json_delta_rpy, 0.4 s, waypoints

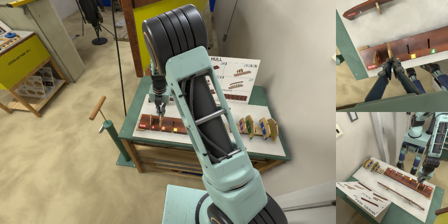R 484 262 130, 0 0 -100, 1 -100 0, 5. Base. Head 9 52. Camera -5 147 773, 61 10 -78, 15 -99 0

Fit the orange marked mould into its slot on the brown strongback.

{"arm": {"position": {"x": 0.7, "y": 0.1, "z": -15.7}, "rotation": {"roll": 0.0, "pitch": 0.0, "yaw": -0.1}, "grip": 0.00}, "head": {"pan": 0.0, "tilt": -0.1}}
